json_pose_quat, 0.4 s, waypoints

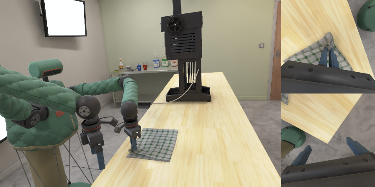R 726 -552 1088, 0 0 -100, 67 -74 0, 110. L 782 -290 979, 0 1 -100, -67 74 0, 7. Camera 1092 -1110 1499, -28 93 -26, 96 26 -10
{"right": {"position": [0.726, -0.552, 1.088], "rotation": [0.000, 0.933, 0.360, 0.001], "gripper": 0.110}, "left": {"position": [0.782, -0.290, 0.979], "rotation": [0.001, -0.361, 0.933, 0.002], "gripper": 0.007}}

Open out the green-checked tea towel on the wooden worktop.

{"right": {"position": [0.725, -0.552, 1.089]}, "left": {"position": [0.785, -0.284, 1.018], "rotation": [0.001, -0.363, 0.932, 0.002], "gripper": 0.002}}
